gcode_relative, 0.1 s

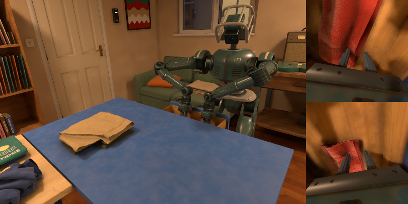R 362 -193 672, 20 -1 -98, -98 4 -20, 39. L 379 -17 670, 16 0 -99, -98 6 -16, 39. Base. Camera 1421 423 1311, -71 -59 -37, -62 78 -6

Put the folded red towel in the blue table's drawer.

T1 G91 G1 X0.0 Y0.1 Z0.0 A-0.2 B0.2 C-0.4 S34.2
T2 G91 G1 X0.0 Y0.0 Z0.0 A0.0 B0.0 C0.0 S34.4
